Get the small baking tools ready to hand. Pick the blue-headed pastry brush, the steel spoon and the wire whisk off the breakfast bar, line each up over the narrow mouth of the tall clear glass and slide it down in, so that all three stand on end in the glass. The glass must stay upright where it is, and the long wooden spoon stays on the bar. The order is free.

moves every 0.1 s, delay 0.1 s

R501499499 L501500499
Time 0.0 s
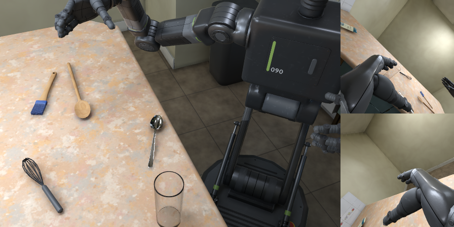C545 R448609435521513403404486477096t515488623i521606624m504606625r487607622l472604602e481673524 L577623374413514547548502588096t515512623i521394624m504394625r487393622l472396602e679679379

Rm500498500
Ri498500500m500481499r500489501l500498501
Ri496500500m500456485r500458494l502476507
Ri495500500m502444462r502436467l506446496
Ri496500500m502457456r503447447l507438468
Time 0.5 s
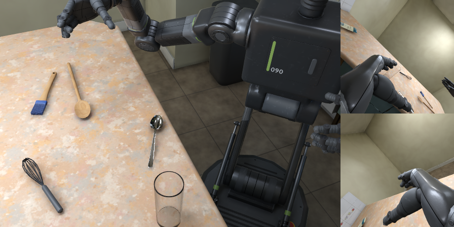C545 R448609435521513403404487477077t515488623i517605624m505554601r488552605l476565607e481673524 L577623374413515547548502588096t515512623i521394624m504394625r487393622l472396602e679679379

Rm502480467r502475452l504460454
Rl502486464
Rm500498493
Ri500497501m500500495r500500497l501501493
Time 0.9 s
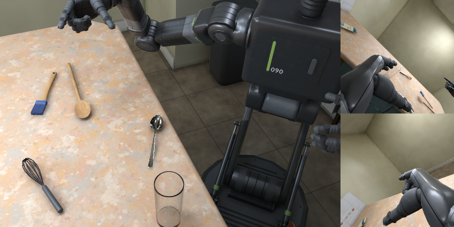C545 R448609435521513403404487477071t515488623i515605624m506543578r490540567l478538564e481673524 L577623374413515547548502588096t515512623i521394624m504394625r487393622l472396602e679679379

R501499498500498502500t500506501i500489501
R501499497501495505500t500511502i500484500
R503499495501492509500t500512501i500486496
R505499491501489512500t500511500i500488489
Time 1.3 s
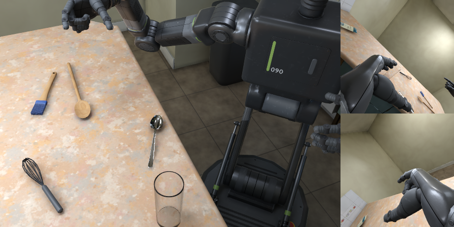C545 R449609434526515405406481471054t515497625i516589624m506544574r490540566l479539559e480673524 L577623374413515547548502588096t515512623i521394624m504394625r487393622l472396602e679679379

R508499488501487513500t500510494i500491487
R509499485501486514500t500511487i500496492
R511500483501486515500t501511485i500498495
R512501483501486515500t500510497i500494498m500500499r500500499l500500499
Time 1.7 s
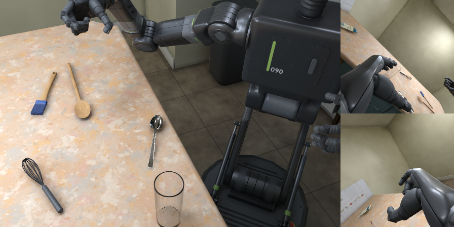C545 R453609428541524412421462452034t516513612i516580612m506544574r490540566l479539559e478672521 L577623374413515547548502588096t515512623i521394624m504394625r487393622l472396602e679679379

R513501483501486515500t499499501i500498497m501500500r500500501l500499500
R513502483500486515500t500500498i500500499r500500501
R513503483500485515500t500506494i501496499m500500499r500500499l500500499
R514504484500485514500t500500495i500501499m500500501r500501500l501500500
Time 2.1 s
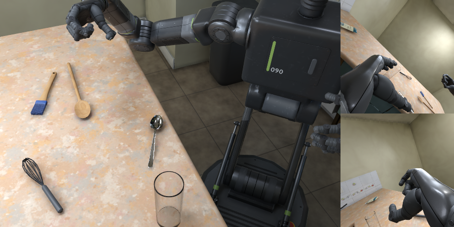C545 R458611423551533420438449440031t516515611i516578610m507544574r490540566l478539559e474669517 L577623374413515547548502588096t515512623i521394624m504394625r487393622l472396602e679679379

R514504484501485514500t499501500i500497498m499500500
R514506485500486515500t500505500i501494497m500500497r500501498l501501498
R514507487500486515500t500498498i500502500m500500501r500500501l500500501
R514508488500485515500m500500501l500500501
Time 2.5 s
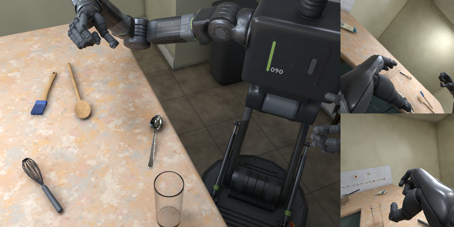C545 R463614417558544432463440429024t515519610i517573607m506544572r490541565l479539558e470664513 L577623374413515547548502588096t515512623i521394624m504394625r487393622l472396602e679679379

R514509489500485514500r500500501
R514510490500485514500t500498500
R514512491500485514500e493481497
R514513493500485514500
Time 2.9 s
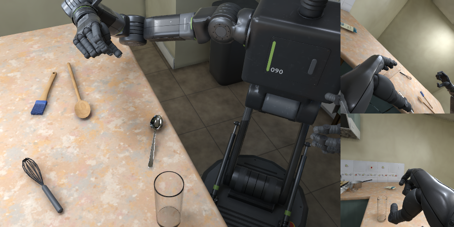C545 R469619414561556445491435424032t515514608i516579609m506544574r490541566l479539560e467658511 L577623374413515547548502588096t515512623i521394624m504394625r487393622l472396602e679679379

R514515494500484514500
R514516496500484514500
R513517497500485514500e495482495
R512519499500485514500e495492489
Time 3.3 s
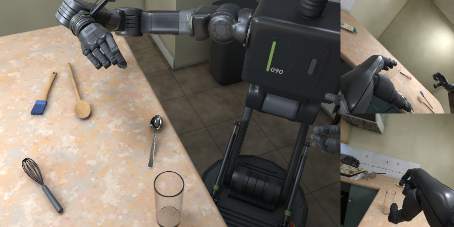C545 R474626413560568458520436426032t516514608i516579609m506544574r490541566l479539560e465650509 L577623374413515547548502588096t515512623i521394624m504394625r487393622l472396602e679679379

R512520501500485514500e495501483
R513522502501484514500e496507482
R513523503501484514500e497506484
R512524504501484514500e498506487
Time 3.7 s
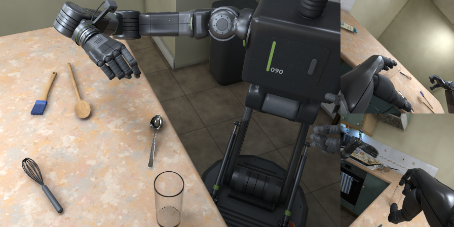C545 R479637414552581473551445434032t516514608i516579609m506544574r490541566l479539560e463651503 L577623374413515547548502588096t515512623i521394624m504394625r487393622l472396602e679679379

R512525506501485514500
R512526507501485513500
R511528509501484514500
R511528510501484514500 L501499500
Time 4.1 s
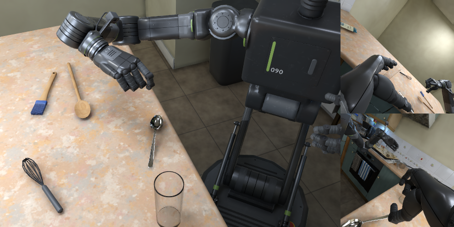C545 R482647417542589482571456445032t516514608i516579609m506544574r490541566l479539560e463653499 L577623374413515547548502588096t515512623i521394624m504394625r487393622l472396602e679679379

R511529511502485513500e500499500
R511531511502485513500e500497503
R510532512502484514500
R510532512501484514500
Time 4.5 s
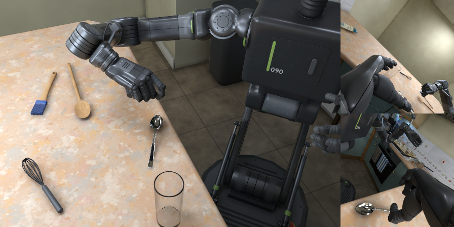C545 R486660422527596492588472462032t516514608i516579609m506544574r490541566l479539560e463654499 L577623374413515547548502588096t515512623i521394624m504394625r487393622l472396602e679679379

R509530512502485514500
R508529511502486513500
R507526509502488512500
R506522507501489510500
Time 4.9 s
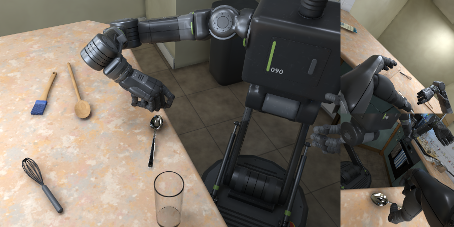C545 R488672426511599498597489480032t516514608i516579609m506544574r490541566l479539560e463655499 L577623374413514547548502588096t515512623i521394624m504394625r487393622l472396602e679679379

R504517505501491509500
R503513503501493507500
R502508501501495505500
hold
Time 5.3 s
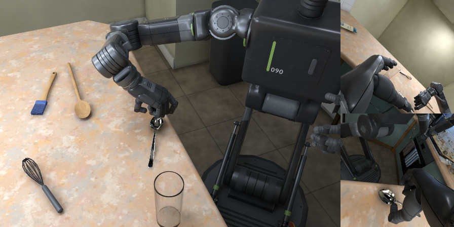C545 R489678428500600500600500490032t516514608i516579609m506544574r490541566l479539560e463657498 L577623374413514547548502588096t515512623i521394624m504394625r487393622l472396602e679679379

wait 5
R501499500
hold
hold
R502509499500501500500
R502519498500502500500
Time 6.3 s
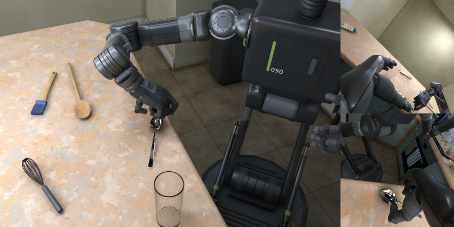C545 R489679428500600500600500491032t516514608i516579609m506544574r490541566l479539560e463657498 L577623374413514547548502588096t515512623i521394624m504394625r487393622l472396602e679679379

R502524498500502500500
R502521499
R502517500
R501513500
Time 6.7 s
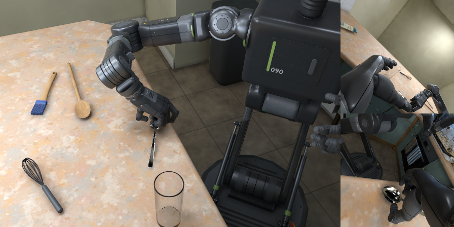C545 R489688427500600500599500489032t516514608i516579609m506544574r490541566l479539560e464659500 L577623374413514547548502588096t515512623i521394624m504394625r487393622l472396602e679679379

R501507500
R501502500
hold
hold
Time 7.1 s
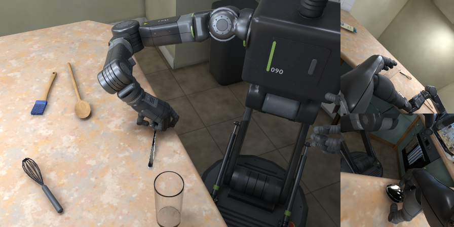C545 R490691427500600500599500489032t516514608i516579609m506544574r490541566l479539560e464659500 L577623374413514547548502588096t515512623i521394624m504394625r487393622l472396602e679679379

hold
Rt500503498i500498499
Rt501505498i501495499
hold
Rt501505500i501495500
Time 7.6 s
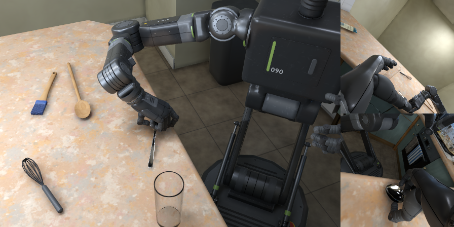C545 R490691427500600500599500489026t516518607i517575608m506544574r490541566l479539560e464659500 L577623374413514547548502588096t515512623i521394624m504394625r487393622l472396602e679679379

Ri500495500
Rt500503500i500495500
Rt500500499i500499500
Rt500501499i501497499m500500499l500500499
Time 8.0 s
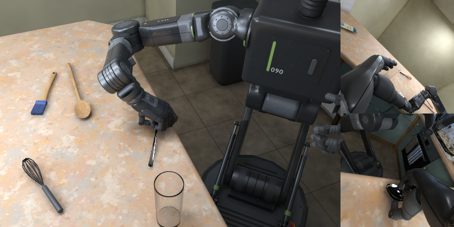C545 R490690427500600500599500488021t516521607i517571608m506544574r490541566l479539560e464659500 L577623374413514547548502588096t515512623i521394624m504394625r487393622l472396602e679679379

Rt500506498i501492497m500500497r500500497l500500497
Rt501509498i502490496l501500497
Rm500500497r500500497
Rt501509498i501491497m500500497r500500497l501501497
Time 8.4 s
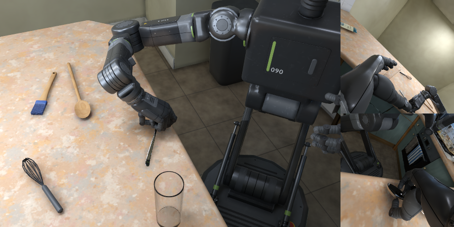C545 R489691427500600500599500489009t517529605i519562605m506544571r490541563l479539557e464659500 L577623374413514547548502588096t515512623i521394624m504394625r487393622l472396602e679679379

Rt501506499m500500497
R500495500t501506499i501495500m500500497r500500497
R500491500t501505499i501495500m500500497r500500497l500500498
R501486500t500503499i500497501m500500497l500500498
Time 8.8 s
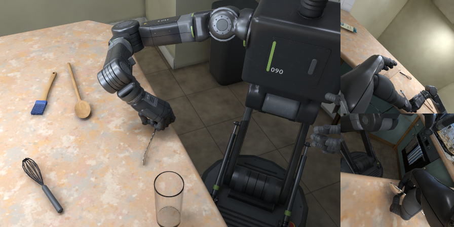C545 R489689427500600500599500489004t518532605i519558605m506544568r490541560l479540554e464659500 L577623374413514547548502588096t515512623i521394624m504394625r487393622l472396602e679679379

R501482500t500505498i500496500m500500497r500501497l500500498
R501473500t499506498i500495500m500500497l500501498
R501467499i501495499
R501463499t499506497i501495498m500500497r500501499
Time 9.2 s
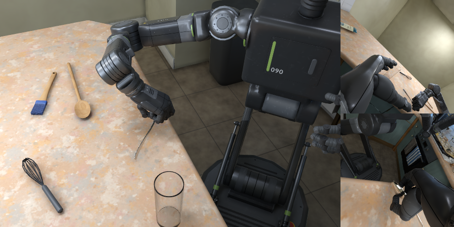C545 R489680427500600500599500489003t518533606i519557606m506545565r490541557l478541552e463658497 L577623374413514547548502588096t515512623i521394624m504394625r487393622l472396602e679679379

R501462500i501495498l500501499e495488489
R501467500t500507496i501494498m500500498r499501499e495484493
R500475500t500508495i501494497r499501499
R500486500t500509495i501493497
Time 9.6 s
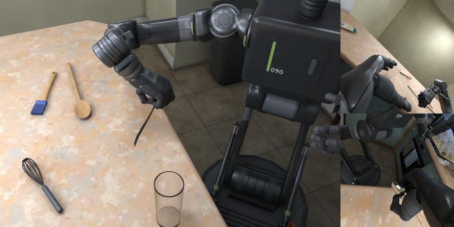C545 R489667427500600500599500489003t519533606i519556606m506545564r490542556l478542551e462653494 L577623374413514547548502588096t515512623i521394624m504394625r487393622l472396602e679679379

hold
hold
hold
R501495499501503498500
R502490497501506495500
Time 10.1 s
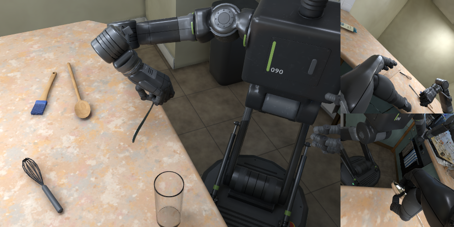C545 R489665427501600501599499487003t519533607i519556606m506545563r490543556l478542551e462653493 L577623374413514547548502588096t515512623i521394624m504394625r487393622l472396602e679679379

R502486493502510491500
R503484490503511489500t499508495i501495498
R505482486504513488500t499506496i501496499
R507480483504514488500
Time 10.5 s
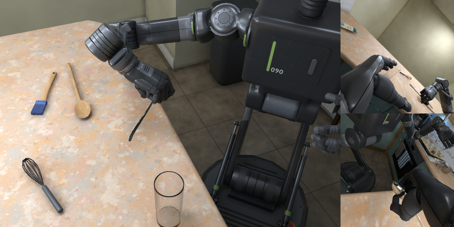C545 R491659424515599503595486472003t519533607i519556606m506545563r490543556l478542551e461653491 L577623374413514547548502588096t515512623i521394624m504394625r487393622l472396602e679679379

R507479481505514488500
R507479479505514488500
R508479478506514488500t499507495
R508479477506514488500t499509495i501494498
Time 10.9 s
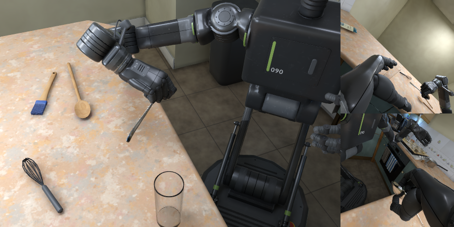C545 R494652416531595506586475455003t519533607i519556606m506545564r490543556l478542551e461655484 L577623374413514547548502588096t515512623i521394624m504394625r487393622l472396602e679679379

R507479475506514488500t498507495i500495498
R507479474506514488500i500496499
R507478473506514488500
R507478472507514487500
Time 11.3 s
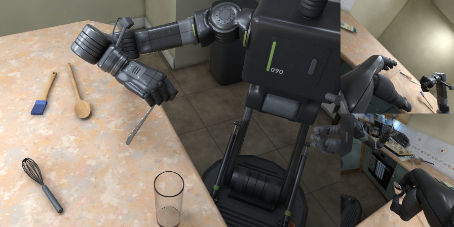C545 R497642405550587506568466435003t518533607i519556606m506546564r490543556l478542551e462655477 L577623374413514547548502588096t515512623i521394624m504394625r487393622l472396602e679679379

R507478470507513487500
R507477468507513487500
R506476467508512487500
R506476466508512487500t499507495e503493478
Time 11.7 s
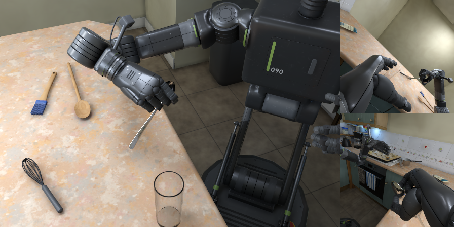C545 R500634394564577505551463422003t518533607i519556606m506546564r490543556l478542551e463654467 L577623374413514547548502588096t515512623i521394624m504394625r487393622l472396602e679679379

R505476465508512487500
R504476464508511486500
R504477462508510486500t499508495i501495498
R503477460508510485500t499509494i501494497
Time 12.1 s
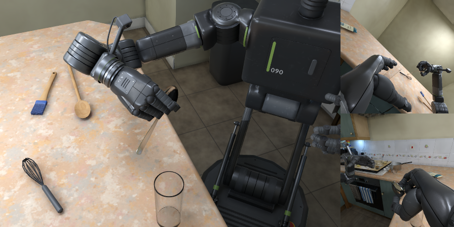C545 R502624379578562503531465412003t518533607i519556606m506546564r490543556l478542551e465651457 L577623374413514547548502588096t515512623i521394624m504394625r487393622l472396602e679679378

R502478461508510485500t499510494
R502479461507510485500
R502481464506508485500
R501484467505507486500
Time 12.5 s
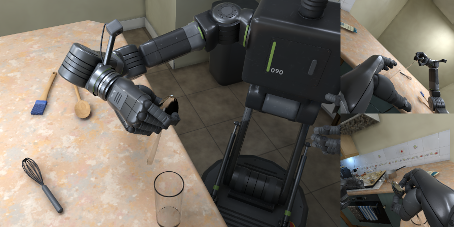C545 R503615362589545498513471405003t518533607i519556606m506546563r490543556l478542551e469648446 L577623373413514547548502588096t515512623i521394624m504394625r487393622l472396602e679679378

R500489472505506487500
R500493478504506489500t499508494i501495498e506499490
R500499485502504490500t499507495i501496499e503503496
R500503491501503493500t499506495i501497499e502506499
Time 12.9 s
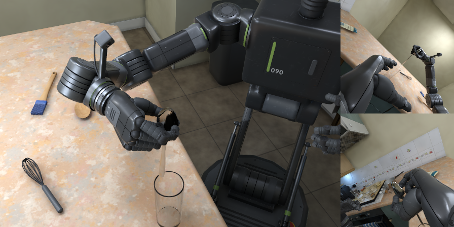C545 R503611351596529493500476403003t518533607i519556606m506546563r490543556l478542551e472648441 L577623373413514547548502588096t515512623i521394624m504394625r487393622l472396602e679679379

R500504496501502496500
hold
hold
hold
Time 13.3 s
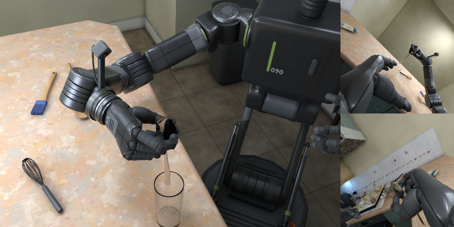C545 R503612349597524491497477403003t518533607i519556606m506546563r490543556l478542551e473649441 L577623373413514547548502588096t515512623i521394624m504394625r487393622l472396602e679679379

hold
hold
R501498502
hold
R501498502
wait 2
R501503502502501499500
R501508503504501499500
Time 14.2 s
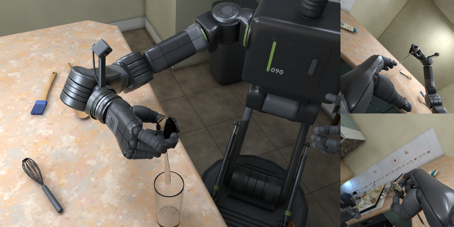C545 R503612349597524491496478403003t518533607i519557606m506546563r490543556l478542551e472649441 L577623373413514547548502588096t515512623i521394624m504394625r487393622l472396602e679679379

R500513503506501499500
R499516503506501499500
R499521501
R499526499502500499500
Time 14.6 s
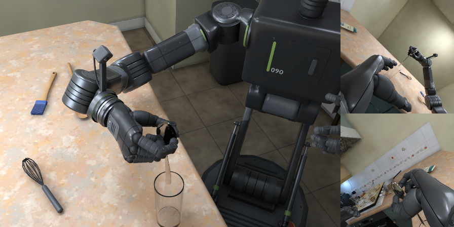C545 R503619350597523491495485401003t518533607i519557606m506546563r490543556l478542551e471652444 L577623374413514547548502588096t515512623i521394624m504394625r487393622l472396602e679679379

R499530498
R498531498501500499500
R498533498
R498532498502500499500
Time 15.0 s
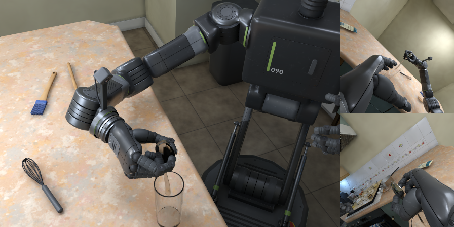C545 R502632349597521492494486401003t518533607i519557606m506546563r490543556l478542551e472659446 L577623373413514547548502588096t515512623i521394624m504394625r487393622l472396602e679679379

R498531497e502511503
R498528497
R498524498501500500500
R499519499
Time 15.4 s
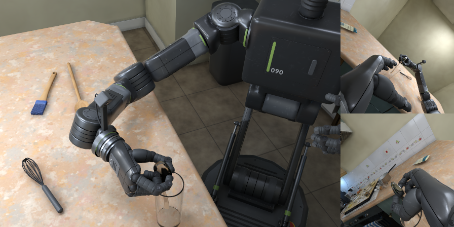C545 R501643347597521492494488401003t518533607i519557606m506546563r490543556l478542551e474664446 L577623373413514547548502588096t515512623i521394624m504394625r487393622l472396602e679679378

R499515500
R500512500
R500505500500500500500
hold
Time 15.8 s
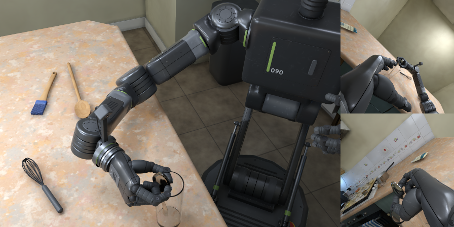C545 R500649347598521492495489401003t518533607i519557606m506546563r490543556l478542551e475666446 L577623374413514547548502588096t515512623i521394624m504394625r487393622l472396602e679679378

R500499501t499507495i500497500
hold
hold
Rt499504498i500498500
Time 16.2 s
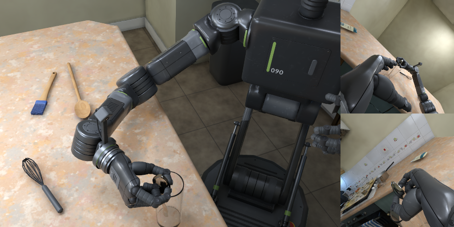C545 R500650347598521492495489401003t518533607i519557606m506546564r490543556l478542551e475666446 L577623373413514547548502588096t515512623i521394624m504394625r487393622l472396602e679679378

Rt500500499i501500500m500501500
Rt500499500i500501500m500501500
Rt500498500i500502500m500500499
Rt500498500i500503500m500499500
